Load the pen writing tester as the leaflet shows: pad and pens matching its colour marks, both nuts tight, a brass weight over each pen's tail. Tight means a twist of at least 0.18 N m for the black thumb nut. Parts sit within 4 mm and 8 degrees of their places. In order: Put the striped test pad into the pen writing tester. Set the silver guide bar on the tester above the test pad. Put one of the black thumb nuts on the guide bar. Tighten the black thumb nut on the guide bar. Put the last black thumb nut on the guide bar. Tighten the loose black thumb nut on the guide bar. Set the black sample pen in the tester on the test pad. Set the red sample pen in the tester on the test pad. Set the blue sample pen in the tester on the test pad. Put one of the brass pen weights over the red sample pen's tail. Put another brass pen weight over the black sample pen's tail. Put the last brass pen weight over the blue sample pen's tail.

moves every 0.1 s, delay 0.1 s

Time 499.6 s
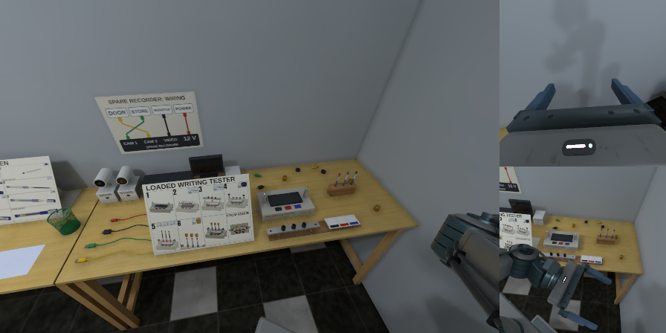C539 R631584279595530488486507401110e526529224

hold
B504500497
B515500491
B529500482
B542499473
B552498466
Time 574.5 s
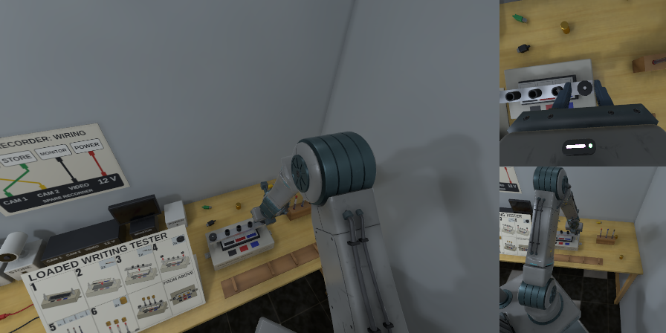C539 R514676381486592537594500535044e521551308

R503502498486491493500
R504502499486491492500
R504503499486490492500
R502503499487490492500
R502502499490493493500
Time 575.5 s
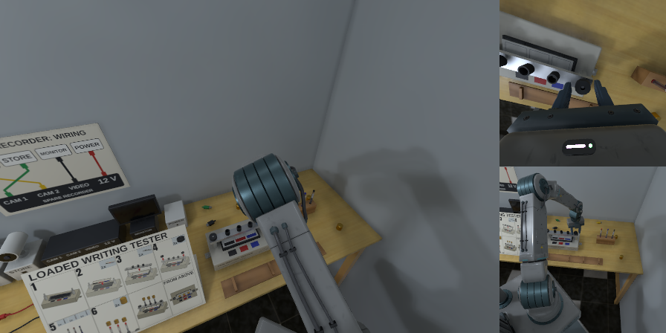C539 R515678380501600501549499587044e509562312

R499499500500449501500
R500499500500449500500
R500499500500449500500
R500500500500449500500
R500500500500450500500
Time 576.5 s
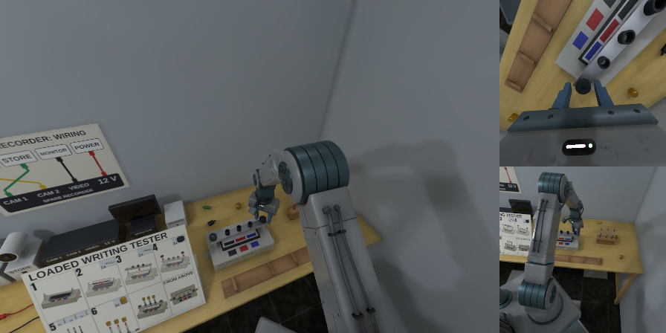C539 R515678380501600501401501515044e528558317

R500499500499449500500
R500500500500449500500
R500500500500449500500
R500499500500450500500
R501499500500450500500
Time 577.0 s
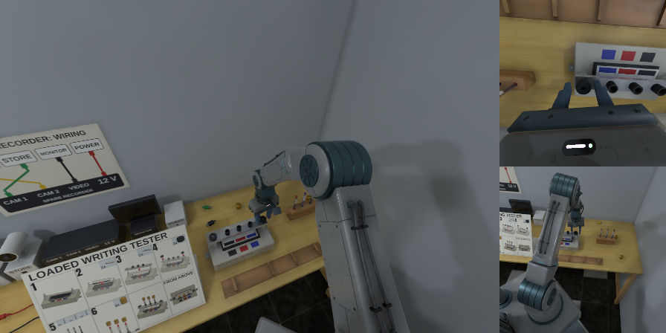C539 R515678380501600501425501434044e538559319

R501500500500449500500
R500500500500449500500
R500500500500450500500
R500500500500450500500
R501500500500449500500
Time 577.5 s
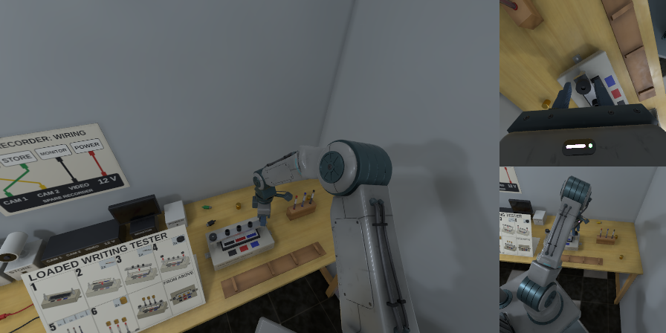C539 R515678380501600501511501401044e548562322

R501500500500449500500
R500499500500449500500
R500499500500449500500
R501500500500450500500
R500500501500465500500
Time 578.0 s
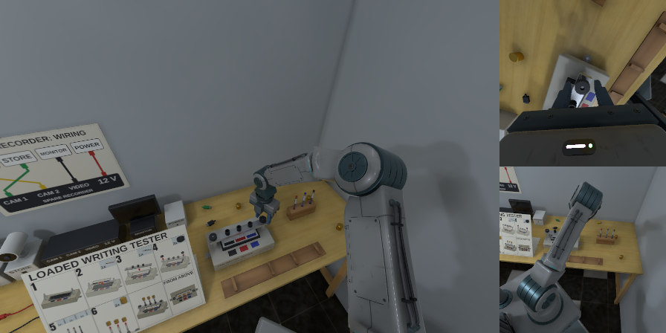C539 R515678380501600501592500462044e558566324

R500500500500486500500
hold
R500500500500500500500
R500500500
hold
hold
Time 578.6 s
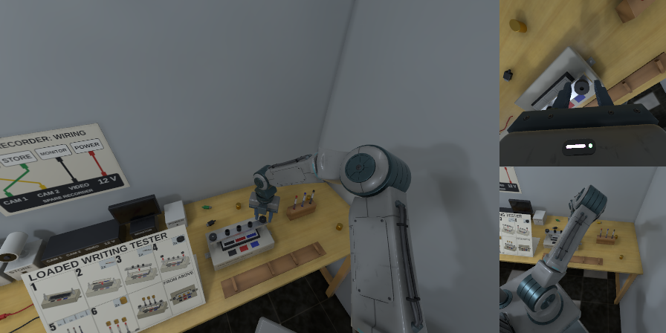C539 R515678380501600501597500474044e559567324

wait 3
R500499500500500500460
R500499500500500500460
R500500500500500500468
R501500499
R501500499500507500500
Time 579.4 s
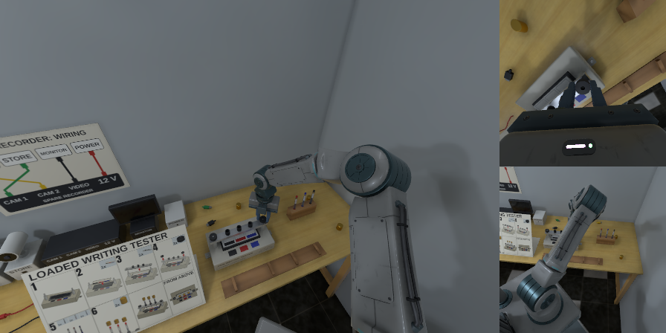C539 R515678380500600501597500474028e559567324

R501500499500527500500
R500501499500544500500
R500502498500551500500
R500502498500553500500
R499503498500553500500
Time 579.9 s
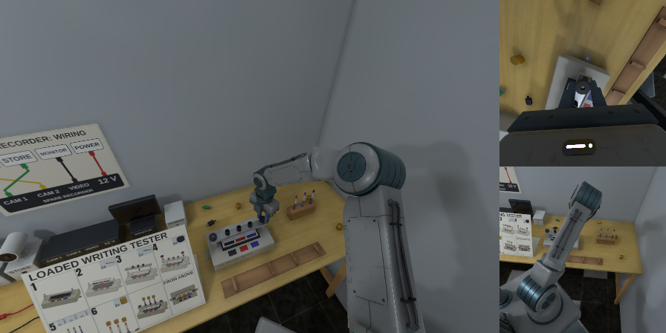C539 R515678380501600501560500420028e552563323

R498503498500552500500
R498504499500552500500
R498504499500553500500
R498504499500553500500
R498504500500552501500
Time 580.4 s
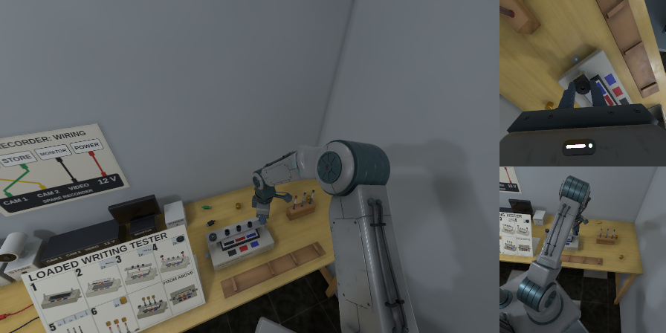C539 R515678380501600501466501406028e541560320

R498504500500552501500
R498504500500553500500
R498504500500553500500
R498504501500553500500
R499504501500553500500
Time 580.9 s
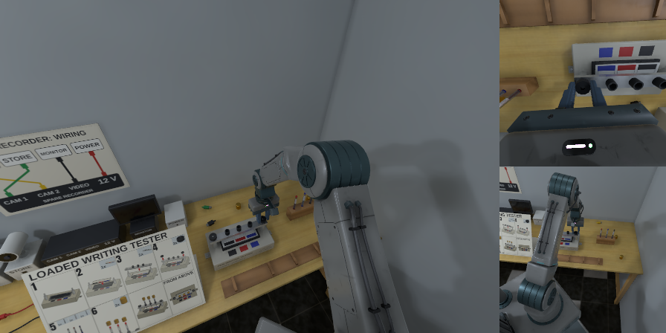C539 R515677380501600500401501488028e531558318

R499504501500552500500
R500504501500552500500
R500504501500553500500
R501504501500553500500
R501504500500553500500
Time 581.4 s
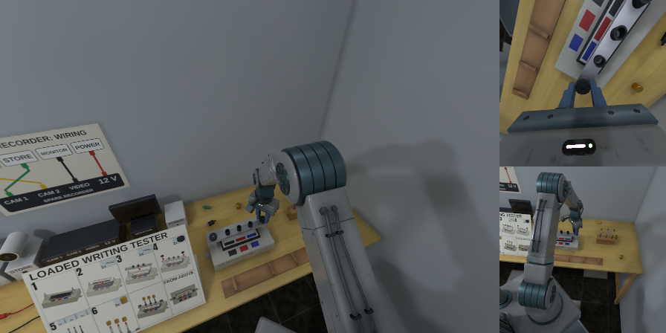C539 R514677380501600500435500576028e521559316

R501504500500553500500
R501504500500553500500
R502504500500553500500
R502504499500553499500
R502504499500553499500
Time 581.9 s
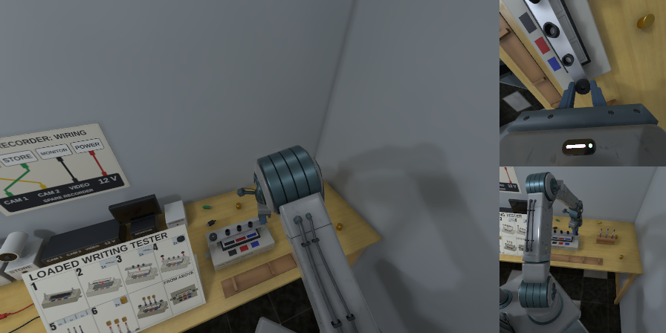C539 R514677380500600501529499596028e512561313

R502505499500553499500
R502505498499552499500
R502505498499552499500
R502505498499553499500
R501505498499549499500
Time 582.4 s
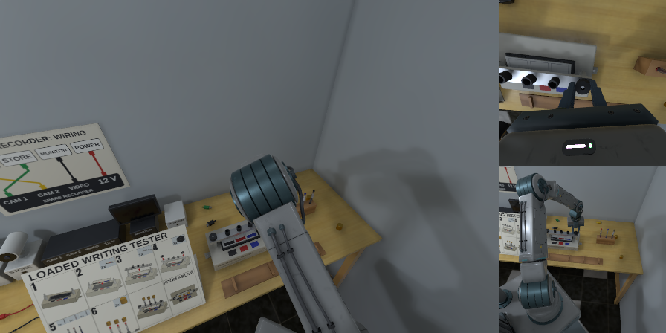C539 R515677380500600501593499538028e502565311

R501505497499536500500
R500505497499521500500
R500504497499510500500
R500504497499503500500
hold
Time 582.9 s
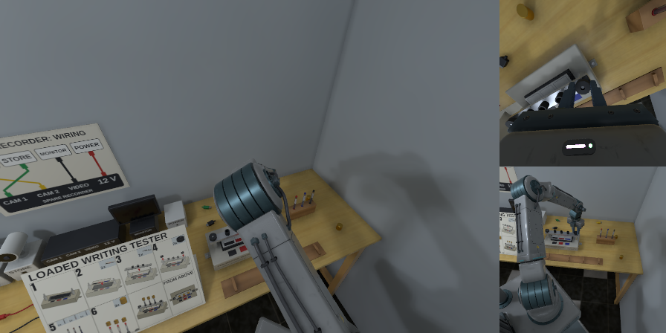C539 R515677380500600502600500490028e498567309

hold
R500504497499499500514
R500504497499499500511
hold
R500501500
R500500500500493500500e499502500
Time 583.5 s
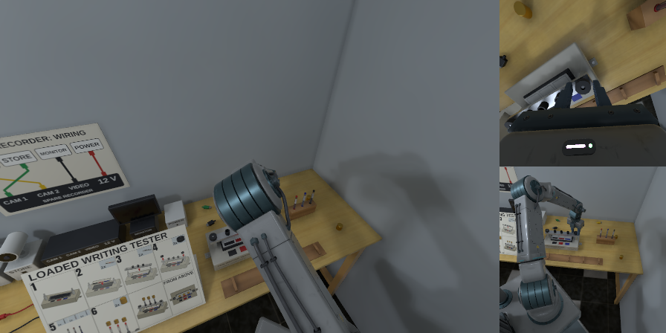C539 R515678380500600501600500491039e498567310

R500500500500473500500
R501499500500455500500
R502499500500447500500
R501500500500446500500
R499500500500446500500
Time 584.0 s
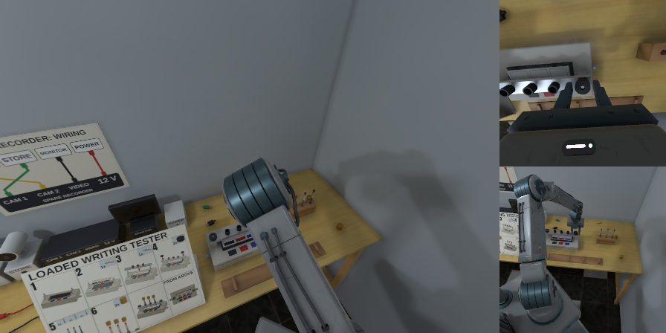C539 R515678380501600501577499564039e505564311

R500500500500446500500
R500499500500446500500
R500500500500446501500
R500500500500446501500
R500500500500446500500
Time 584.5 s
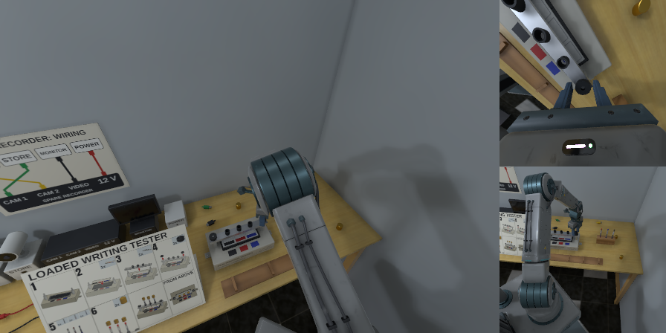C539 R515678380501600501495499600039e516560314

R500500499500446500500
R500500499500446500500
R501499500500446500500
R500499500500446500500
R499500500500446500500
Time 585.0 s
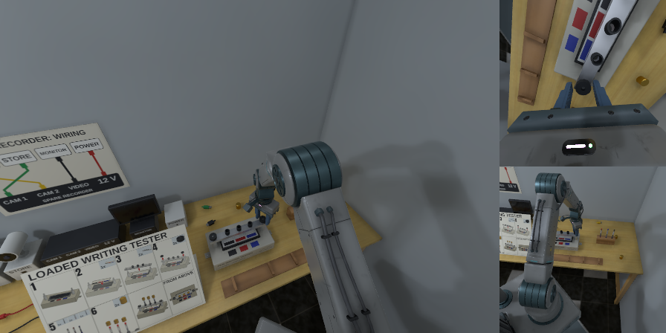C539 R515678380501600501412501547039e526559316

R500500500500446500500
R500500500500446500500
R500500500500446500500
R500500500500447500500
R500500500500447500500
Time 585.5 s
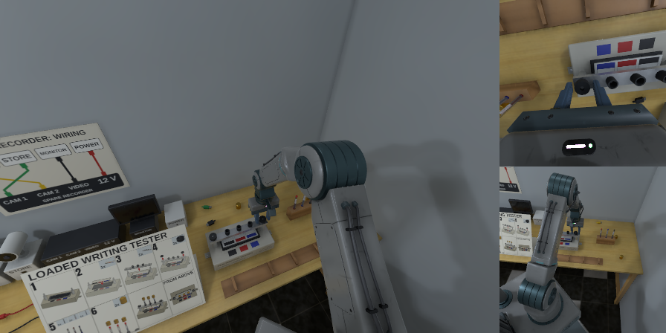C539 R514678380501600501420501441039e536559319

R501500499500446500500
R501500499500446500500
R501500500500446500500
R500501500500446499500
R500500500500446499500
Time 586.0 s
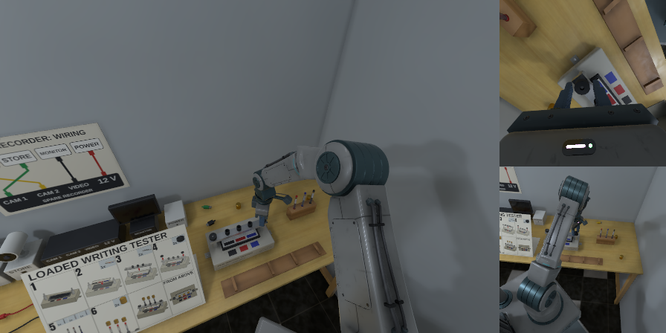C539 R514678379501600501509501400039e547561321

R500500500500446500500
R500500500500446500500
R500500500500447500500
R500500500500447500500
R501500500500446500500
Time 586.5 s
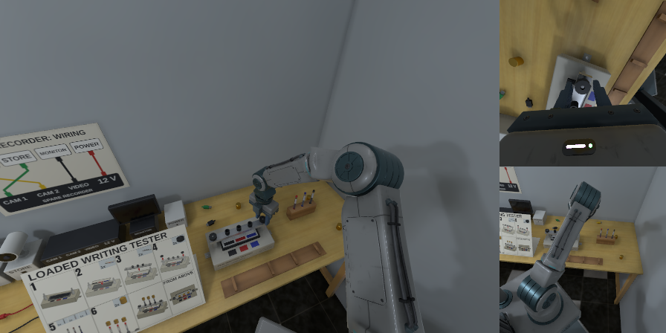C539 R514678379501600501590500456039e557566324

R500500500500446500500
R500500500500446500500
R500500500500446500500
R500500500500453500500
R500500499500473500500
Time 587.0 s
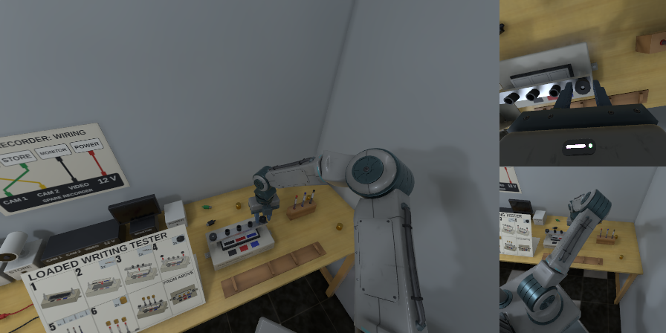C539 R514679379500600501586499551039e566572326

hold
hold
R499500500
R499500500500500500461
R500500500
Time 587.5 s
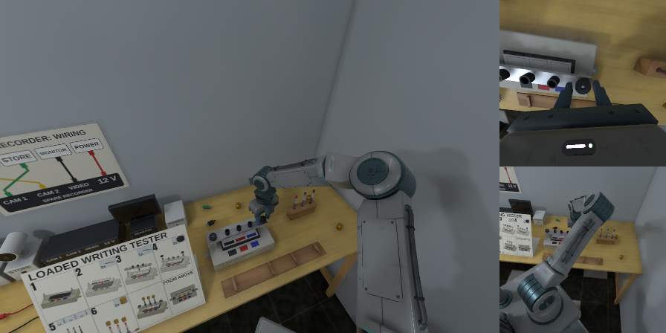C539 R514679379500600501582499557039e566573326

hold
hold
R499500499500507500500
R500501499500527500500
R500501499500545500500
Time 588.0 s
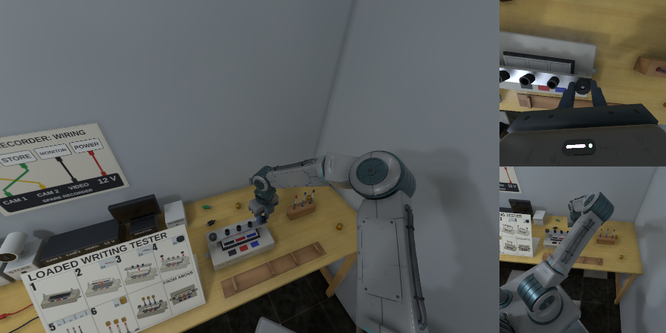C539 R514679379500600501587499549029e564571326

R500501499500552500500
R500501499500553500500
R499501499500554501500
R499501499500554501500
R499501499500553501500
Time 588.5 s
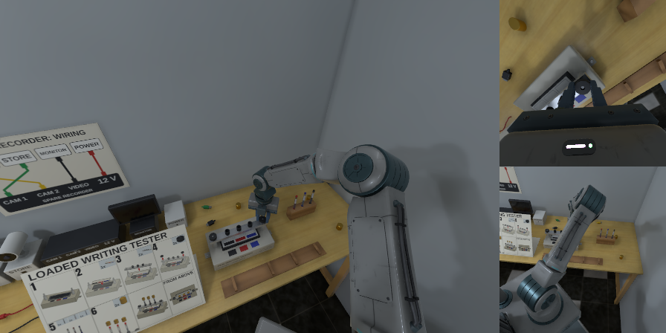C539 R514678380501600501585500447029e555565324

R499501499500553501500
R499501499500554501500
R499501499500554501500
R499501499500554501500
R499501499500554501500
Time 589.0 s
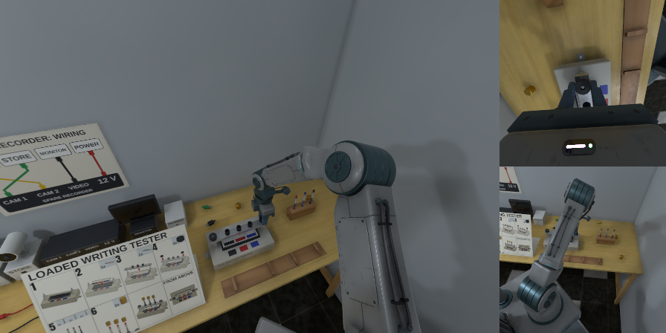C539 R514678380501600501500501400029e545561321

R499501499500554500500
R499501499500553500500
R500501499500553500500
R500501499500554500500
R500501499500554500500
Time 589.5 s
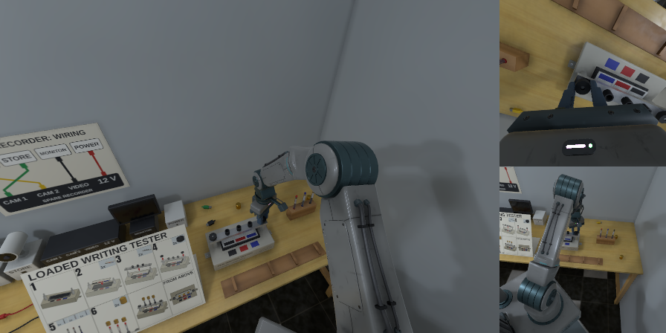C539 R515678380501600501416501446029e536559319

R500501499500554500500
R500501499500554500500
R500501499500554500500
R500501499500553500500
R500501499500553500500
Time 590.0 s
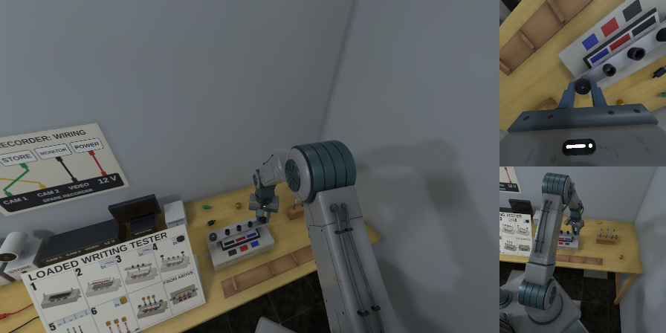C539 R515678380501600501409500542029e525559316

R500501499500554500500
R500501499500554500500
R500501499500554500500
R500501499500554500500
R500501499500554500500
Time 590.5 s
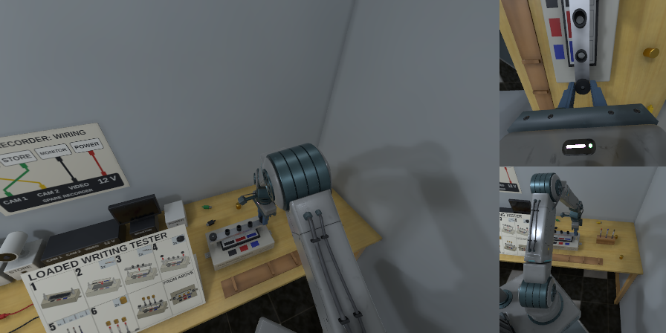C539 R515678380501600501478499597029e515560314

R500501499500553500500
R500501499500553500500
R501501499500554500500
R501501499499554500500
R501501499499554500500
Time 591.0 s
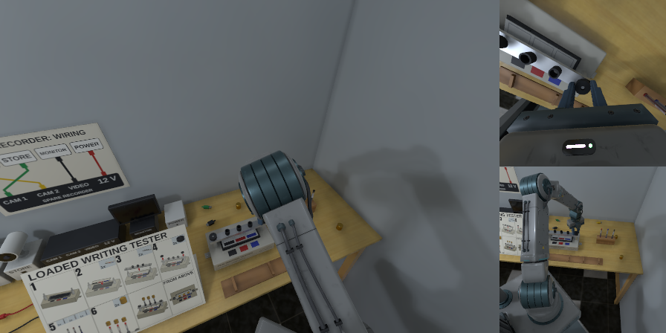C539 R515678380500600501570499571029e505563311

R500501499499554500500
R500501499499549500500
R500501499499536500500
R500501499499522500500
R500501499499510500500
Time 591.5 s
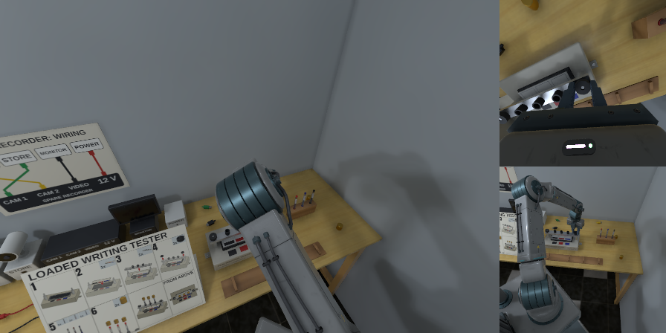C539 R515678380501600501600499494029e498567310

hold
hold
R500501499499500500515
R500501499500500500510
hold
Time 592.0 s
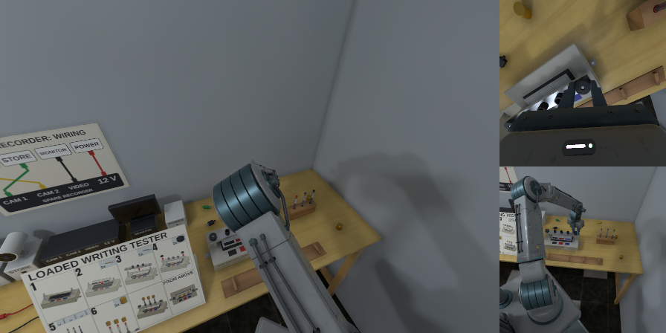C539 R515678380501600501600499491039e498567309

hold
R500500500499493500500
R500500500499473500500
R501499501500455500500
R501499500500447501500
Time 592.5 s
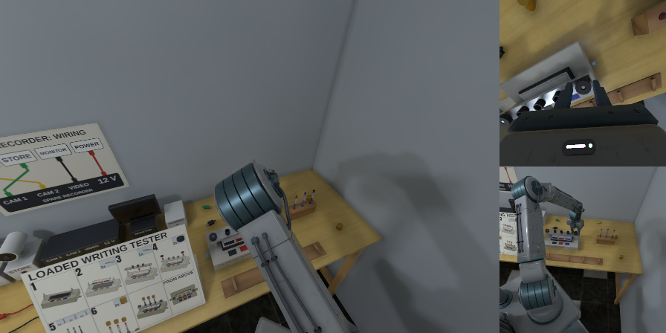C539 R515678380501600501596499528039e501566311

R501500500500446501500
R500499500500446500500
R500499500501446500500
R500499500500446501500
R501500500500446500500
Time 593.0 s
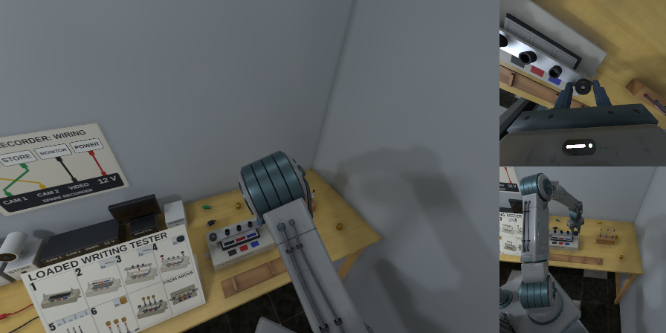C539 R515678380501600501535499594039e512561313

R500500500500446500500
R500500500500446500500
R501500500500446500500
R500500500500446500500
R500500500500446500500
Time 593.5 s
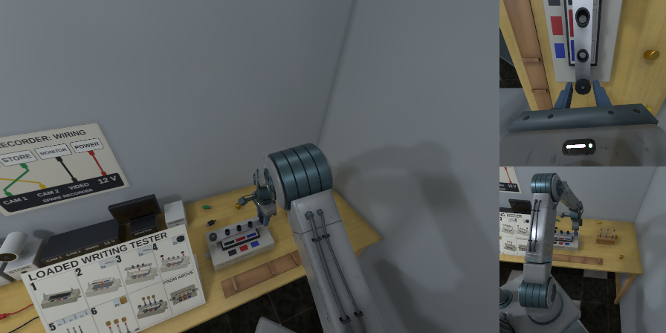C539 R515678380501600501438500578039e522559316

R500500500500446500500
R500499500500446500500
R500499500500447500500
R500500499500447500500
R500501499499446500500
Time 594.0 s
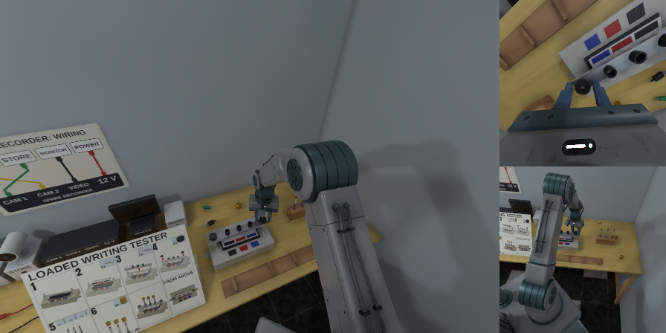C539 R515678380501600501401501488039e532559318

R500500500500446500500
R501500500500446500500
R501500500500446500500
R500500500500446500500
R500500500500446500500
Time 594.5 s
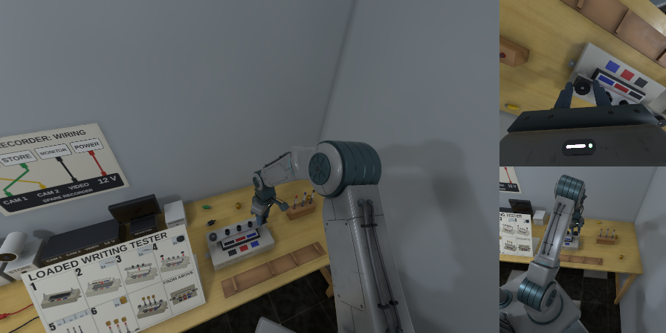C539 R515679380501600501469501405039e543561321

R500500500500446500500
R500500500500447500500
R500500500500447500500
R500500500500446500500
R500500500500446500500
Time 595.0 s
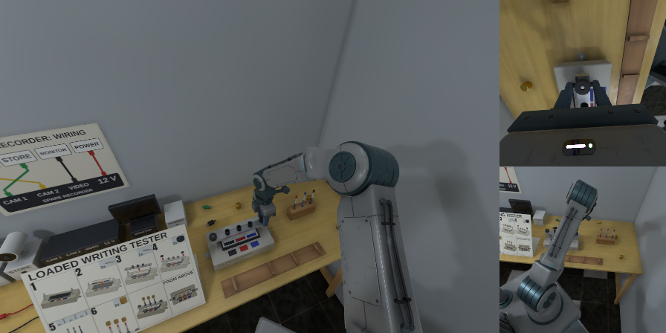C539 R514679379501600501557500418039e554565323

R500500500500446500500
R500500500501446500500
R500500499500446500500
R500500499500446500500
R500500500500446500500
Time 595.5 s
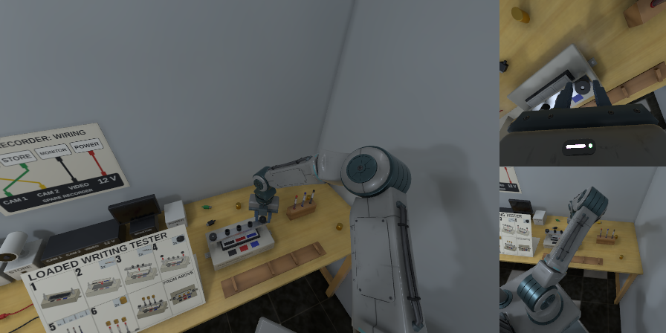C539 R514679379501600501600499506039e563570326

R500500500500453500500
R500500500500473500500
hold
hold
R500500500500501500461
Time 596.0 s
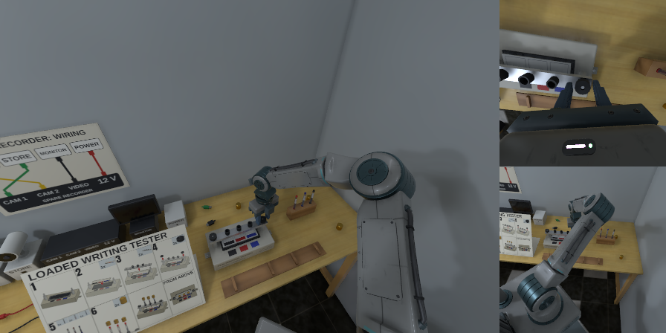C539 R514679379500600501582499557039e567573327

hold
hold
hold
R499499500
R499500500500516500500
R499500500500537500500
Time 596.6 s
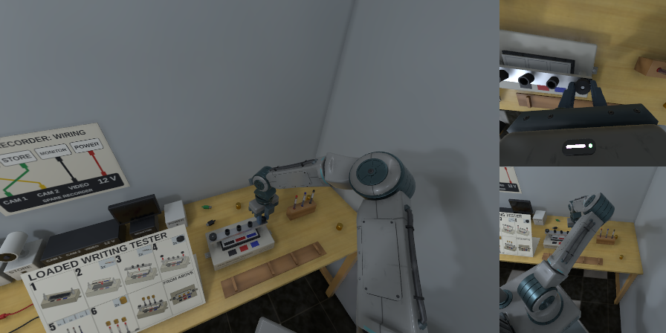C539 R514679379501600501584499554029e566573327

R499500500500550500500
R499500500500553500500
R499500500500553500500
R499500500500553500500
R500500500500553500500
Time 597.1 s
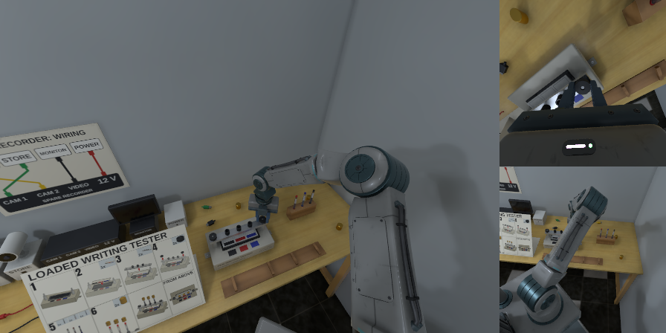C539 R514679379501600500593499464029e557567325

R500500500500553500500
R500500500500553500500
R500500500501553500500
R500500499501553500500
R500500499500553500500
